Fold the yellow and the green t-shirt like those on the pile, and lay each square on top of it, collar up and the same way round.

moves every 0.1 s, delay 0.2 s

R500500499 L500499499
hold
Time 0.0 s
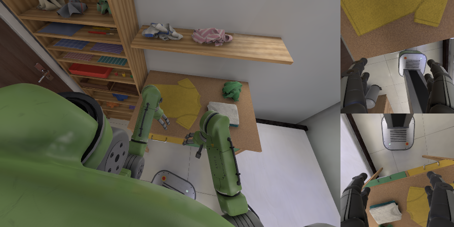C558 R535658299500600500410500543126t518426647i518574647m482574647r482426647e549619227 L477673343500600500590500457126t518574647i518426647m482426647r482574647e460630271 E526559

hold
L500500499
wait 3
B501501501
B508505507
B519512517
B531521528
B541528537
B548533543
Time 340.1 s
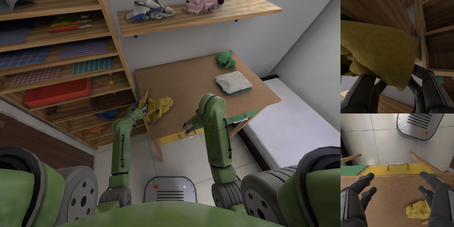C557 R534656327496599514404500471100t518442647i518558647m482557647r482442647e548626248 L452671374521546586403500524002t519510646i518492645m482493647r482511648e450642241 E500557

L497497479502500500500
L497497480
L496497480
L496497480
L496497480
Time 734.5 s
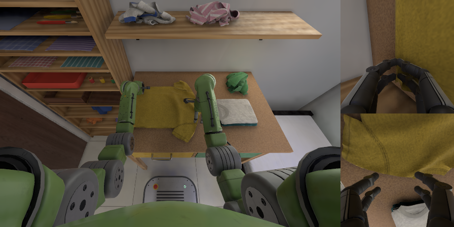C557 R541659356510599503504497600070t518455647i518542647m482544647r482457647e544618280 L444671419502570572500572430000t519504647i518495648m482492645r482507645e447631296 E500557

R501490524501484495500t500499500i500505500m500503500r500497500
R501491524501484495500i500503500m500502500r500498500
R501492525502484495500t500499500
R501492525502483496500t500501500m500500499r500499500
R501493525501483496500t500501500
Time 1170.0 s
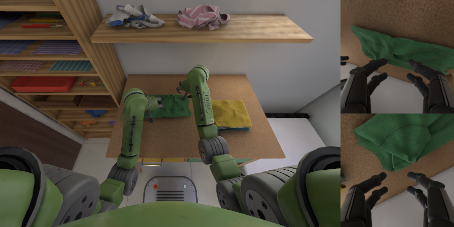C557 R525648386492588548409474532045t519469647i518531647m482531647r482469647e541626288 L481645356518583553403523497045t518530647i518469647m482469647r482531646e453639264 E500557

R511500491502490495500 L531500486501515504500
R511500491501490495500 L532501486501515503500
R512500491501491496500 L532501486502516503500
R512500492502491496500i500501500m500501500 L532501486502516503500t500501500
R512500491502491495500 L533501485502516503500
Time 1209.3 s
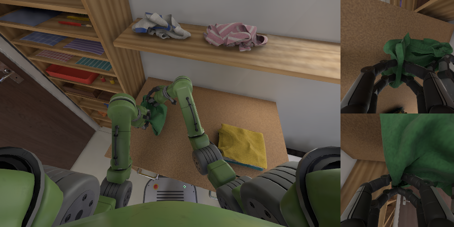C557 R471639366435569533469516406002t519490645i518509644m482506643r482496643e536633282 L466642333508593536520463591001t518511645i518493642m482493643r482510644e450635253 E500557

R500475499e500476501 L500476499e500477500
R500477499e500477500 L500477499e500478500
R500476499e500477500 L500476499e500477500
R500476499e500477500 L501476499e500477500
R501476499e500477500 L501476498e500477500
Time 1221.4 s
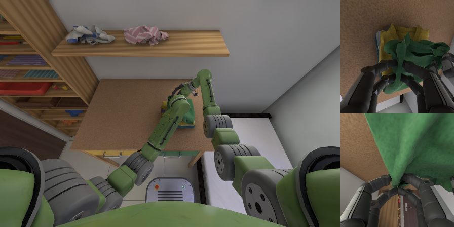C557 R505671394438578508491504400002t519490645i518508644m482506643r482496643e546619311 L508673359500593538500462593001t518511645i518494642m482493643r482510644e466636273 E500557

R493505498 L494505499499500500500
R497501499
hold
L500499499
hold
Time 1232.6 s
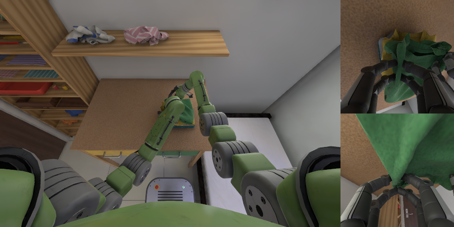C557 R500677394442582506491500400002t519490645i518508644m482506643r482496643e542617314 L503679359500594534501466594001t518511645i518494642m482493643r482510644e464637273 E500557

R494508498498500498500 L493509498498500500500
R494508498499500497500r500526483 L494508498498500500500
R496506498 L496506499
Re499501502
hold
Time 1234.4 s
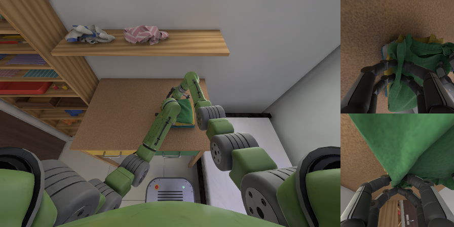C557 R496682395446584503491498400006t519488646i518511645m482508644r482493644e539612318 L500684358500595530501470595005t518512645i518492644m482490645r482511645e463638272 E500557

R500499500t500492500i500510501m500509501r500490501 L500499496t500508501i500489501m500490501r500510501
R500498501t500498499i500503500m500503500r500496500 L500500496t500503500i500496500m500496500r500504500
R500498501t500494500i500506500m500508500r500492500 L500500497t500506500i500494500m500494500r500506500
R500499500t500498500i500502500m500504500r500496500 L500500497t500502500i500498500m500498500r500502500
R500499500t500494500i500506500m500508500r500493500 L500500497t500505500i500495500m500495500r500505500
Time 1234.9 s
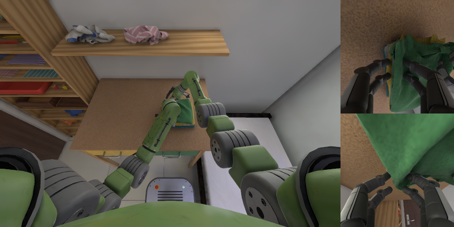C557 R496682396446584503491498400028t519478646i518522647m482520646r482479646e539609320 L500685357500595530501470595030t518523646i518477647m482477647r482523646e462638271 E500557

R501499500m500505500 L500500497
hold
hold
hold
hold
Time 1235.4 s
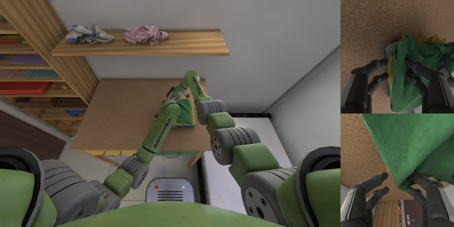C557 R497682397446584503491498400039t519472646i518528647m482528647r482472646e539608321 L500685356500595530501470595040t518528646i518472647m482472647r482528646e462638271 E500557

hold
hold
R500499497
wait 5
R499495499501502500500 L499498497
R497492499502503500500 L499495495
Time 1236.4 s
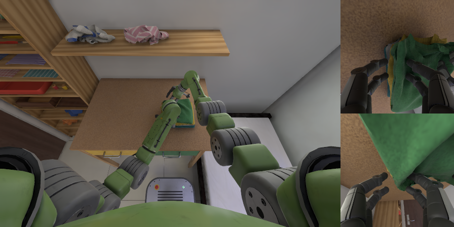C557 R497682397446584503491498400039t519472646i518528647m482528647r482472646e539608321 L500685356500595530501470595040t518528646i518472647m482472647r482528646e462638271 E500557

R492493498504504500500 L498490493
R487494499505504499500 L497486493
R483496499505505499500 L493483492
R482496499505505499500 L488482491
R482499498505505499500 L482482491
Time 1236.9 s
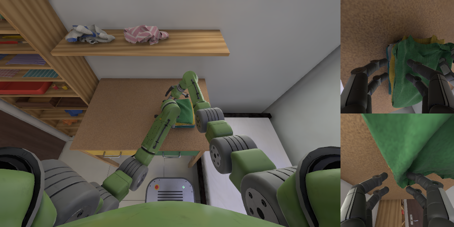C557 R493679398448584512485504401040t519472646i518528647m482528647r482472646e537616314 L499681353500595530501470595040t518528646i518472647m482472647r482528646e461638269 E500557

R482499499505505500500 L478482491
R482500499504504500500 L474483491
R482499499503503500500 L471484491
R484499499502503499500 L468486491
R485497499502502499500 L467487492
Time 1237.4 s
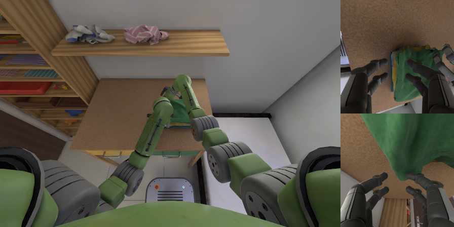C557 R482679398450584523476512404040t519472646i518528647m482528647r482472646e533620309 L486670349500595530501470595040t518528646i518472647m482472647r482528646e456637263 E500557

R488489498 L467488493
R492481496 L468488493
R500475494 L470489494
R507474493 L473491494
R507482494 L484494496
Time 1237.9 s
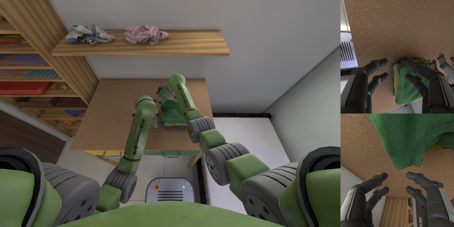C557 R477673398451584525475514404040t519472646i518528647m482528647r482472646e531621307 L471665345500595530501470595040t518528646i518472647m482472647r482528646e452636258 E500557

hold
hold
hold
hold
hold
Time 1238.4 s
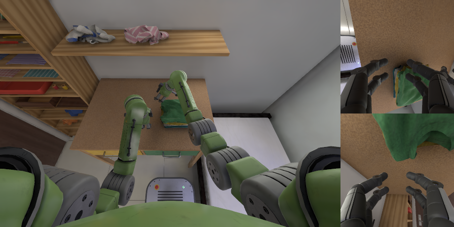C557 R479668396451584525475514404040t519472646i518528647m482528647r482472646e531621306 L465663345500595530501470595040t518528646i518472647m482472647r482528646e451636257 E500557

R501499499
hold
L501499499
hold
hold
R500499499
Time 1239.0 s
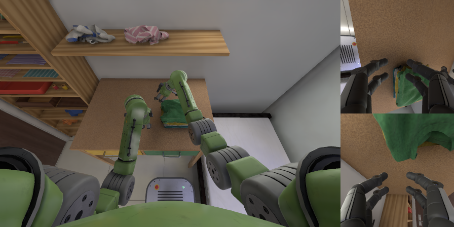C557 R479668396451584525475514404040t519472646i518528647m482528647r482472646e532621306 L465663345500595530501470595040t518528646i518472647m482472647r482528646e451636257 E500557

R509494497500499500500 L498498498
R524487494500498500500 L493496497501501500500
R536482491499498500500 L490495497501502500500
R540481490499498500500 L490495497501502500500
R541482490499497499500 L491494497501502500500
R541485490498497499500 L492495497501502500500
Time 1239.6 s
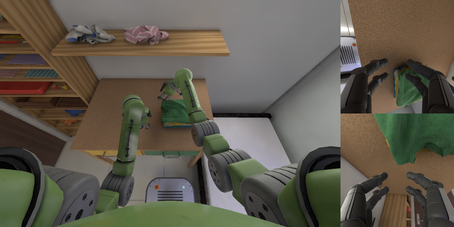C557 R490662394451584524477514404040t519472646i518528647m482528647r482472646e538623304 L462662344501595531502469595040t518528646i518472647m482472647r482528646e451636256 E500557

R541489491498497499500 L492497498501502500500
R541492491498498499500 L493498498501502500500
R541493491498498498500 L494497498
R542494490498498497500 L494497498501501500500
R543494490499498497500 L495498498
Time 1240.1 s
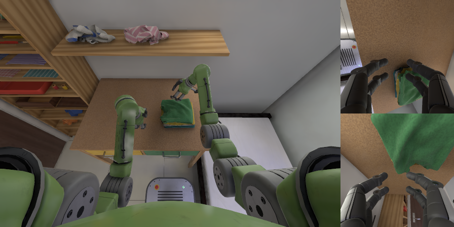C557 R511656389451585520481512403040t519472646i518528647m482528647r482472646e546623302 L457660343502595532506468594040t518528646i518472647m482472647r482528646e450636255 E500557

R543496490499498497500 L495498498501501500500
R543496490498498497500 L496498498502502500500
R543496490498498497500 L496498498
R543497490498498497500 L497499499501501500500
R543498490499498497500 L498499499501502500500
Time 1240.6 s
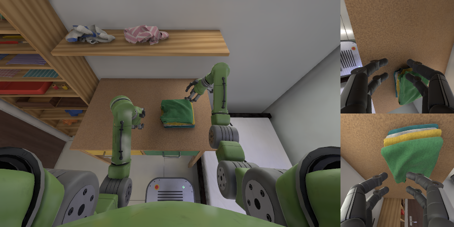C557 R533654385455588517485511402040t519472646i518528647m482528647r482472646e555622301 L455659343503594534508466594040t518528646i518472647m482472647r482528646e450637253 E500557

R533498492499499497500 L499499499
R516499495
R504499498
hold
hold
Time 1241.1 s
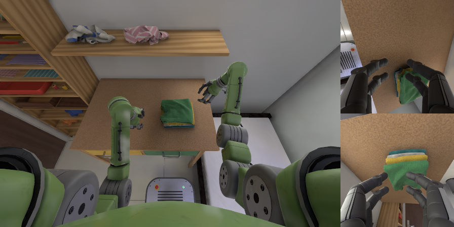C557 R549653381458590515487510401040t519472646i518528647m482528647r482472646e559620300 L454659343504594535510465593040t518528646i518472647m482472647r482528646e449637253 E500557

hold
R499499499
hold
R499499499
hold
hold
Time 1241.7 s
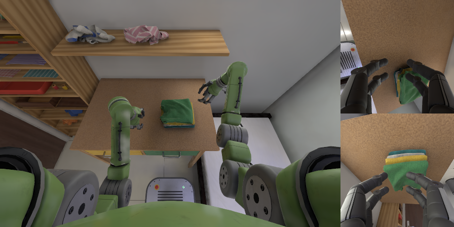C557 R549653381458590514487510401040t519472646i518528647m482528647r482472646e559620300 L454659343504594535510465593040t518528646i518472647m482472647r482528646e449637253 E500557

hold
R503497493501500500500t500496500i500503500m500504500r500496500 L495499498t500503500i500497500m500496500r500504500
R507495487502500499500t500497500m500503500r500497500 L490498497499500500500m500497500r500503500
R509494484502500498500t500494500i500506500m500506500r500494500 L488498496499501500500t500506500i500494500m500494500r500506500
R509494484502500498500t500498500i500503500m500503500r500497500 L488498496t500502500i500497500m500498500r500503500
R509494485502500498500t500494500i500507500m500507500r500493500 L489498496499501501500t500506500i500493500m500493500r500507500
R509494485502500498500t500497500i500503500m500503500r500497500 L489498497t500503500i500497500m500497500r500503500
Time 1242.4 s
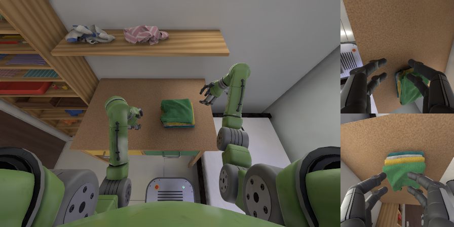C557 R552651376460590517487513402050t519467646i518533647m482533647r482467646e560622295 L450658342504594534511466593050t518533646i518467647m482467647r482533646e449636253 E500557

R509494485t500493500i500508500m500507500r500493500 L489498497t500507500i500493500m500492500r500507500
R509495485501500499500t500498500i500503500m500503500r500497500 L488499497499501500500t500502500i500497500m500497500r500503500
R509494485502500498500t500493500i500507500m500507500r500493500 L488499496t500507500i500493500m500493500r500507500
R509494485502500498500t500498500i500502500m500503500r500497500 L489498496499501500500t500502500i500497500m500498500r500503500
R509494484502500498500t500493500i500507500m500507500r500493500 L489498496t500507500i500493500m500493500r500507500
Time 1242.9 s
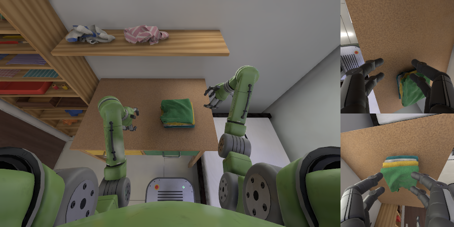C557 R557649369463590520488517402062t519461646i518539647m482539647r482461646e560624288 L444658341504595532512467594062t518539646i518461647m482461647r482539646e449636253 E500557

R509495484t500498500i500503500m500503500r500498500 L489498497t500502500i500497500m500497500r500503500
R509495485501500498500t500493500i500507500m500507500r500493500 L488498497499500500500t500507500i500493500m500493500r500507500
R509494485502500498500t500498500i500503500m500502500r500497500 L488498497499501500500t500502500i500498500m500497500r500502500
R508494485502500498500t500493500i500507500m500507500r500493500 L489498497499501501500t500507500i500493500m500493500r500507500
R508494485502500498500t500498500i500502500m500502500r500498500 L489498497t500502500i500497500m500498500r500503500
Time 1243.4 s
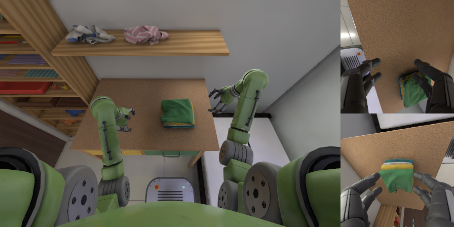C557 R562646362466591524488521403077t519453646i518546647m482547647r482454647e560624281 L438657340505595531513469594077t518547647i518454647m482454647r482547647e448635254 E500557

R509494485t500493500i500507500m500507500r500493500 L489498496499501500500t500507500i500493500m500493500r500507500
R508495486501500499500t500492500i500508500m500508500r500492500 L489498496t500508500i500492500m500492500r500508500
R505497491501500499500
R502499496 L498499499
hold
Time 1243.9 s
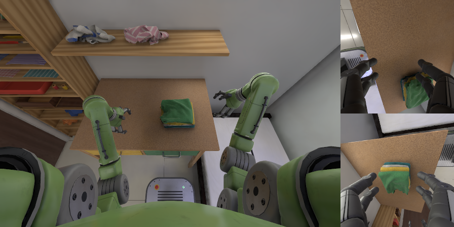C557 R567643355469591527488525404096t519444647i518556647m482555647r482445647e560624276 L433656338505595529515470594096t518556647i518445647m482445647r482555647e448634255 E500557

hold
hold
hold
hold
hold
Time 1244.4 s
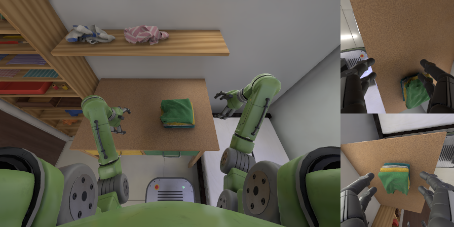C557 R567644355469591527488525404100t519442647i518557647m482557647r482443647e560624276 L433656338505595529515470594100t518558647i518443647m482443647r482558647e448634255 E500557

hold
hold
hold
hold
hold
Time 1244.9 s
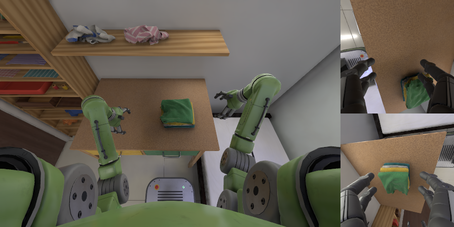C557 R567644355469591527488525404100t519442647i518558647m482557647r482443647e560624276 L433656338505595529515470594100t518558647i518443647m482443647r482558647e448634255 E500557

hold
hold
hold
hold
hold
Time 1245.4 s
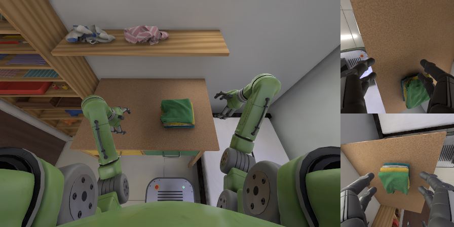C557 R567644355469591527488525404100t519442647i518558647m482557647r482443647e560624276 L433656338505595529515470594100t518558647i518442647m482443647r482558647e448634255 E500557

done
